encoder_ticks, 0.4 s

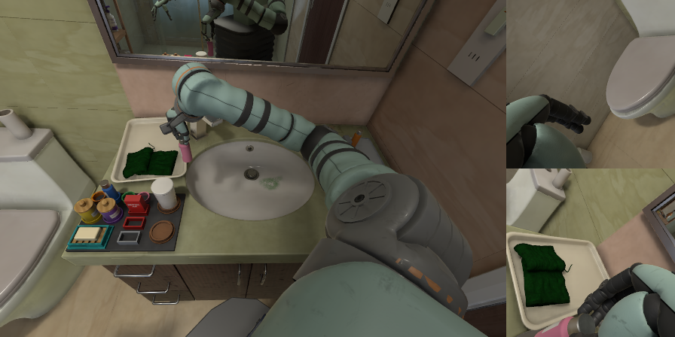R joints 42 53 -20 116 80 -114 85, 512 -263 211, 0 -1 -100, 100 -8 0, 15, tips 11 25 104, 17 53 105, 3 53 105. L joints 120 77 -147 136 -164 69 -67, 399 328 137, 0 0 -100, -87 -50 0, 81, tips 13 10 103, 18 -89 104, 3 -90 105. Torso joints 274. Base. Head -46 45. Camera 97 -59 599, 42 -51 -75, -72 -69 7
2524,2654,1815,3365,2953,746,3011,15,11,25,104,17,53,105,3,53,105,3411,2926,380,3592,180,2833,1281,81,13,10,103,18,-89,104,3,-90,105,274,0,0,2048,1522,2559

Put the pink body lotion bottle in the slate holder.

2659,2508,1698,3254,2891,743,3015,1,13,34,101,17,48,103,3,50,104,3411,2927,379,3593,179,2833,1281,81,13,10,103,18,-89,104,3,-90,105,274,0,0,2048,1523,2559
